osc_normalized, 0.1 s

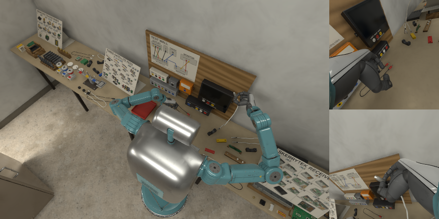R 471 -156 564, 14 88 -45, 99 -14 3, 0, tips 19 35 106, 19 56 108, 6 46 62. L 406 207 178, -14 -22 -97, -85 53 0, 10, tips 17 -29 107, 18 -65 107, 6 -43 74. Base. Camera -278 -174 1418, 45 29 -84, 56 -83 1

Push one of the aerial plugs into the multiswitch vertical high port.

[-0.028, -0.137, 0.023, -0.007, 0.022, -0.207, 1.00, 0.000, 0.000, 0.000, 0.000, 0.000, 0.000, 0.000, 0.000, 0.000, 0.000, 0.000, 0.000, 0.000, 0.000, 0.000, 0.78, 0.000, 0.000, 0.000, 0.000, 0.000, 0.000, 0.000, 0.000, 0.000, 0.000, 0.000, 0.000]
